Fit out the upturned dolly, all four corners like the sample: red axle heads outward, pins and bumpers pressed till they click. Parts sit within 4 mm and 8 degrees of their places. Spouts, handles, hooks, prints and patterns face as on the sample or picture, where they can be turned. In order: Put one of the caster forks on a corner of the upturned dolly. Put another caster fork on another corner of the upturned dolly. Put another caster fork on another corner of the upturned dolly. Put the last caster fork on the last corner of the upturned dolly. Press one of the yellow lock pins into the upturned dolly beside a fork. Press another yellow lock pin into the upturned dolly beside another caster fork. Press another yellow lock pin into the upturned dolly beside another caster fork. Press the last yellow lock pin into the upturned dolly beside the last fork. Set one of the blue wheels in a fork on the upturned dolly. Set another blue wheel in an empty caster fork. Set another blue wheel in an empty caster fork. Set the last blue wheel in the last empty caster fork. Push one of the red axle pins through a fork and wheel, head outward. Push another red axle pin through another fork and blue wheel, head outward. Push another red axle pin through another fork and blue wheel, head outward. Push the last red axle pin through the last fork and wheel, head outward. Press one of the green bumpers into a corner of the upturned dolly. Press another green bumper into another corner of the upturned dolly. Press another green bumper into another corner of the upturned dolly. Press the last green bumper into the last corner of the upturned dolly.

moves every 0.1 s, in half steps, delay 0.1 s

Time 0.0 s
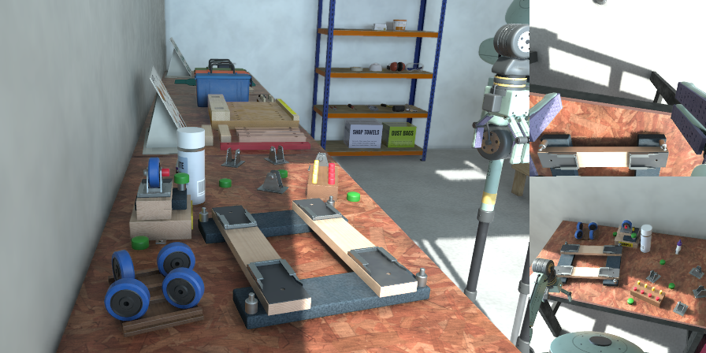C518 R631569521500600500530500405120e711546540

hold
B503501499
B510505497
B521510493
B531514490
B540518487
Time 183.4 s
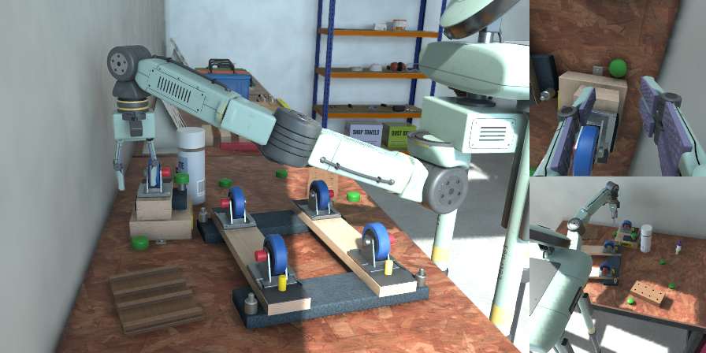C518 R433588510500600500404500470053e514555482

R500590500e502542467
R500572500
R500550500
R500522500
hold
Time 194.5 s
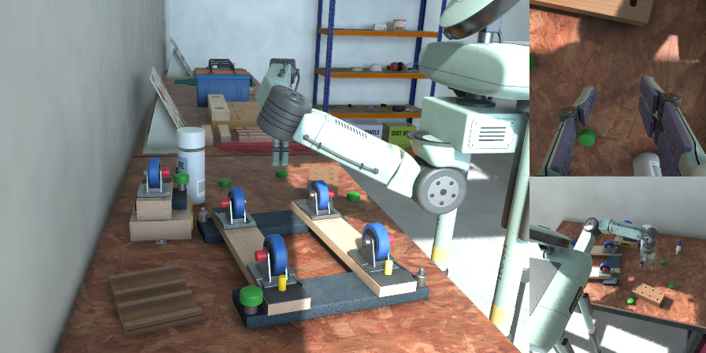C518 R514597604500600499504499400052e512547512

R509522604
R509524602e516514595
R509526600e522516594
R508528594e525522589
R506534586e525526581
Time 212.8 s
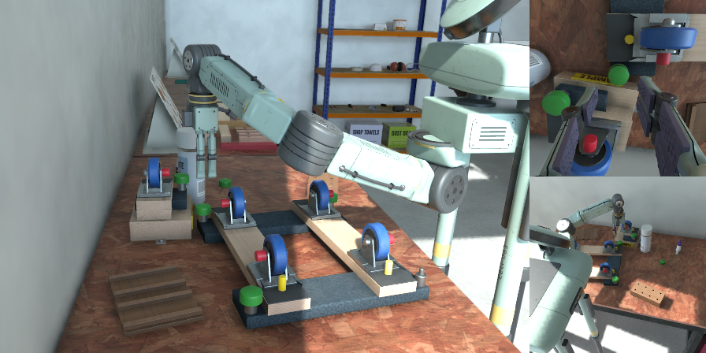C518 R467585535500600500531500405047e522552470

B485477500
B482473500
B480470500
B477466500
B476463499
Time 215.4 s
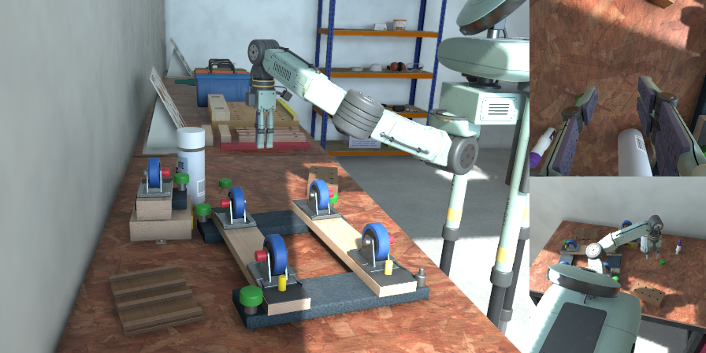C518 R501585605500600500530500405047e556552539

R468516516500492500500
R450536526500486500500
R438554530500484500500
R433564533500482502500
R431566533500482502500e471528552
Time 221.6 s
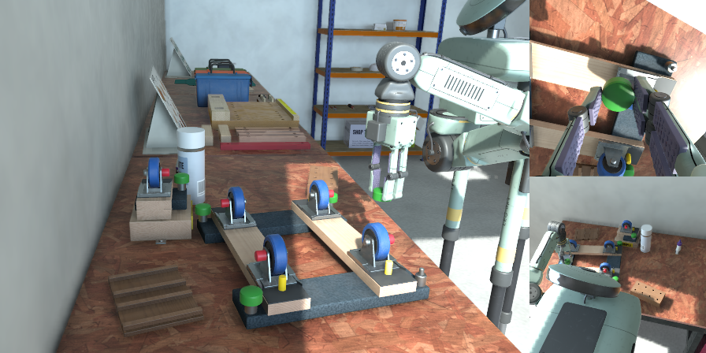C518 R563579486499600501554501416037e645551499

R561516411e539492513
R551534423e533514504
R541558435498498500500e528534495
R525580461e525544491
R510588486e521544492
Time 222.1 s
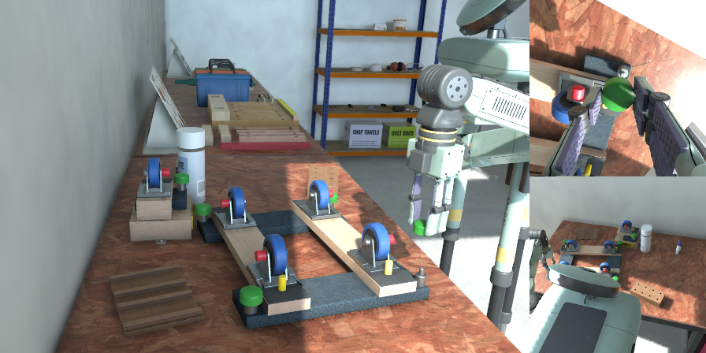C518 R578589465499600500554501416037e655554501

R500574500e513536493
R498552502500500500500e509526496
R500526500
R500508500
hold
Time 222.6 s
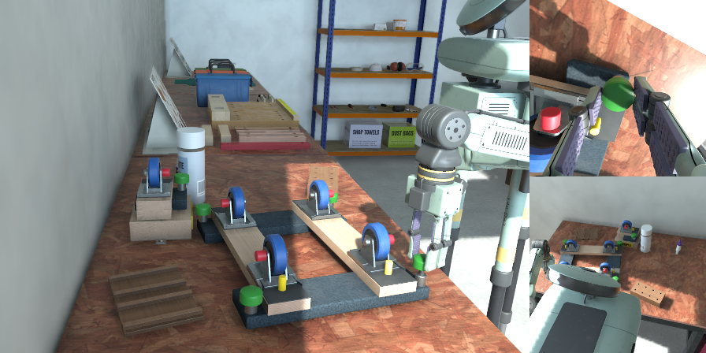C518 R578603464500600500554500416037e659563499

hold
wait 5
R498504498
R498510498
R498512498
R498512500
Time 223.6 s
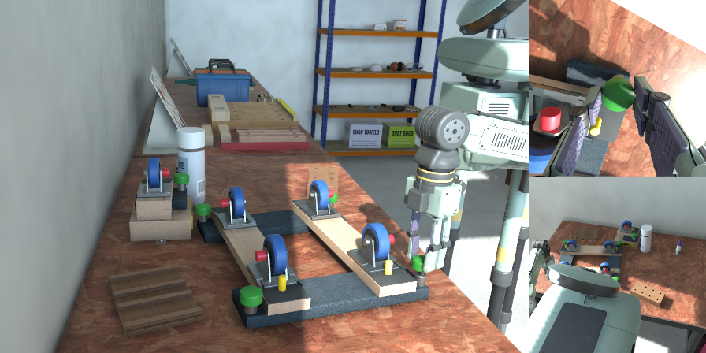C518 R577604464500600500554500416037e659563499

R498516500
R498524500
R498530500
R498520500
R498526500500500500500
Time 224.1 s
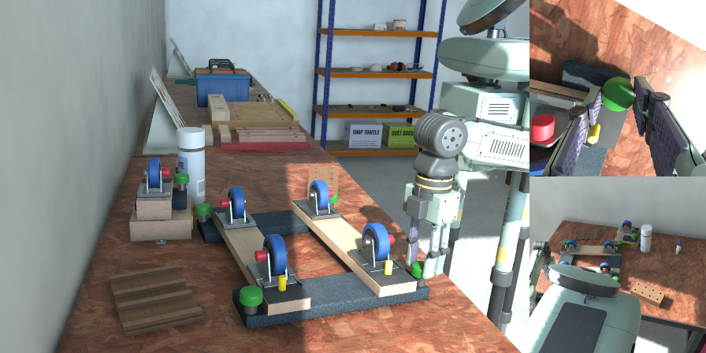C518 R578607464499600499554500416037e659565499

R498532500
R498534500
hold
hold
hold
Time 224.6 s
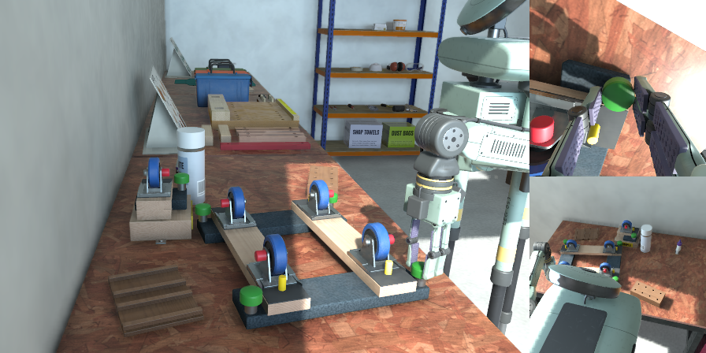C518 R578607464499600499554499416037e660566499

R498516500
R500502500502500500510e500492502
R500498500502500500509
hold
hold
hold
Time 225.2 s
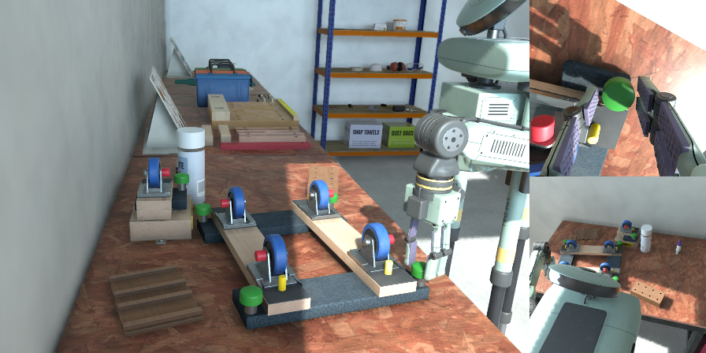C518 R578607464499600500554500416046e659565499

hold
R500480500
R500458500500500500504
R500432500
R500414500e483454507
R500408500e479448510
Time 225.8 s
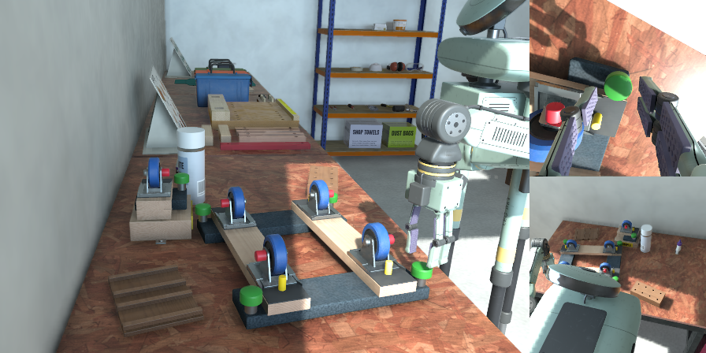C518 R578599464499600500554500416050e658561499

R500416500e479454510
R498434500
R500454500
R500478500
hold
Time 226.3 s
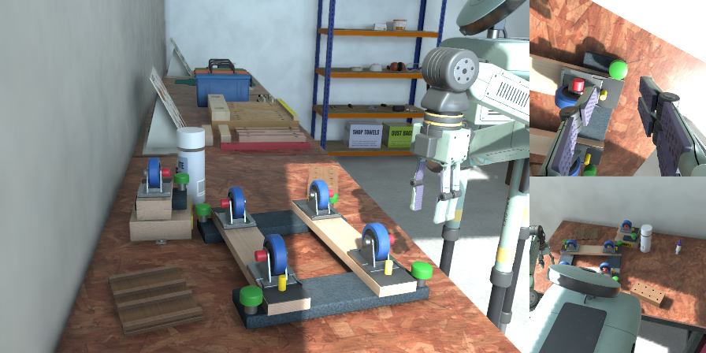C518 R578578464499600500554500416050e653550501

hold
hold
hold
hold
R500502500
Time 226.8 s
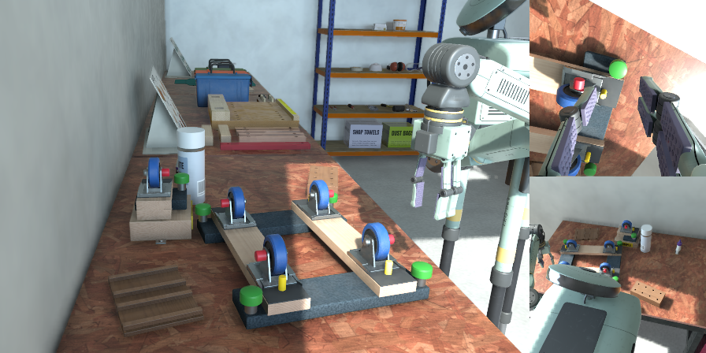C518 R578577464499600500554500416050e653550502

hold
hold
hold
hold
hold
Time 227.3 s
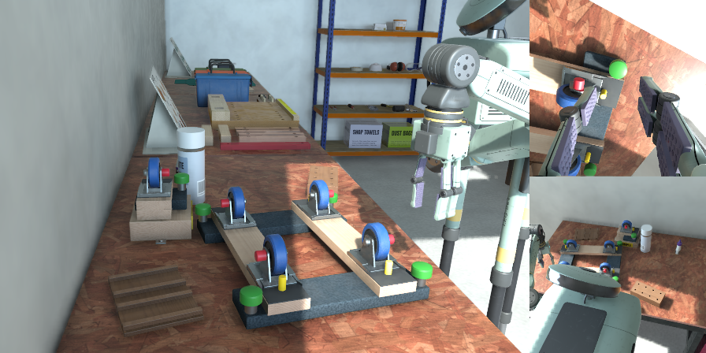C518 R578578464499600500554500416050e653550501

done
